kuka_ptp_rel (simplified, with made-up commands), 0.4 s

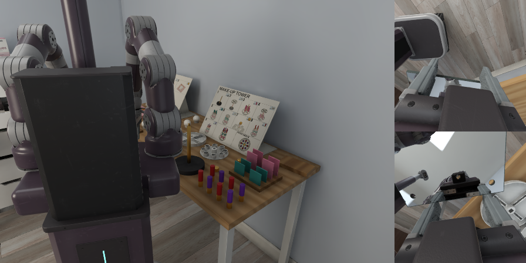R joints -19 6 30 120 10 22 -65, 329 -83 121, 2 8 -100, 96 -27 0, 80. L joints -6 5 43 98 8 36 74, 392 136 124, -2 -8 -100, 96 -27 0, 80. Torso joints 627. Base. Camera -708 -118 600, 89 -22 -40, -23 -97 1

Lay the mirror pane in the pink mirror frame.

R: GRIP(80.0)
L: GRIP(80.0)
SET_base({forward 16.3, left 3.4, turn_left 0.26})
